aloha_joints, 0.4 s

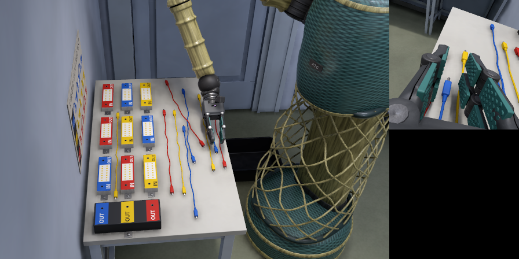R joints 115 35 12 132 111 -45 -28, 558 -92 62, 43 81 -39, 89 -46 0, 26. Torso joints 715. Camera 1385 810 1219, -46 -58 -68, -81 59 4
[2.013, 0.615, 0.215, 2.301, 1.929, -0.778, -0.486, 0.23, 0.715]

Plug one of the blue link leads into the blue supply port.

[2.003, 0.616, 0.215, 2.297, 1.935, -0.780, -0.487, 0.23, 0.715]
